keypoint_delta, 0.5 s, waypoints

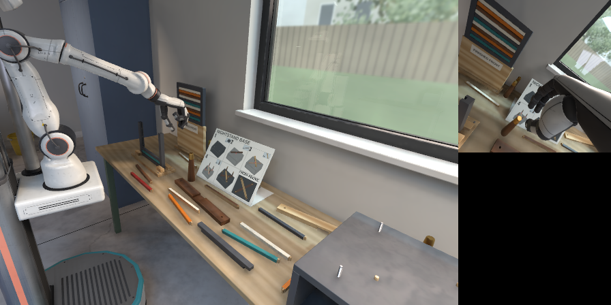R -247 376 1235, 16 98 13, 76 -20 61, 26, tips 21 43 177, 34 90 178, 9 90 178, -14 57 94, -31 55 85. Base. Camera 1461, 2 38 93, 100 -5 0

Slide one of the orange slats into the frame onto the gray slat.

R539581360527497494522494483t500501500i500499500m500499500r500500500l501500499 B500500500
